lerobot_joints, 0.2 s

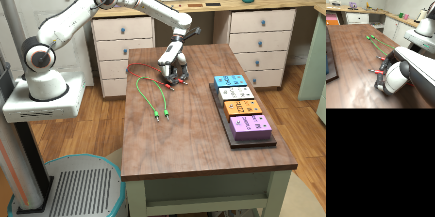R joints -24 53 71 -64 112 146, 625 93 857, 25 -34 -91, -80 -60 0, 1, tips 25 49 154, 26 81 156, 9 61 105, -14 57 94, -30 56 84. Torso joints 495. Camera 492 -1195 1605, 3 82 -57, 100 -6 -3
{"j1.pos": -24.1, "j2.pos": 52.6, "j3.pos": 70.9, "j4.pos": -63.8, "j5.pos": 112.4, "j6.pos": 146.4, "grip.pos": 1, "thumb_x.pos": 25.0, "thumb_y.pos": 48.7, "thumb_z.pos": 153.8, "index_x.pos": 25.9, "index_y.pos": 81.2, "index_z.pos": 156.3, "middle_x.pos": 8.9, "middle_y.pos": 61.5, "middle_z.pos": 105.0, "ring_x.pos": -14.0, "ring_y.pos": 57.0, "ring_z.pos": 93.6, "little_x.pos": -29.9, "little_y.pos": 55.6, "little_z.pos": 84.3, "t1.pos": 495.2}

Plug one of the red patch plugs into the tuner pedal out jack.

{"j1.pos": -24.1, "j2.pos": 52.3, "j3.pos": 70.7, "j4.pos": -64.5, "j5.pos": 113.5, "j6.pos": 145.5, "grip.pos": 0, "thumb_x.pos": 27.0, "thumb_y.pos": 66.7, "thumb_z.pos": 144.8, "index_x.pos": 28.9, "index_y.pos": 64.2, "index_z.pos": 146.3, "middle_x.pos": 8.9, "middle_y.pos": 61.5, "middle_z.pos": 100.0, "ring_x.pos": -14.0, "ring_y.pos": 56.7, "ring_z.pos": 90.0, "little_x.pos": -28.9, "little_y.pos": 55.6, "little_z.pos": 80.3, "t1.pos": 495.2}
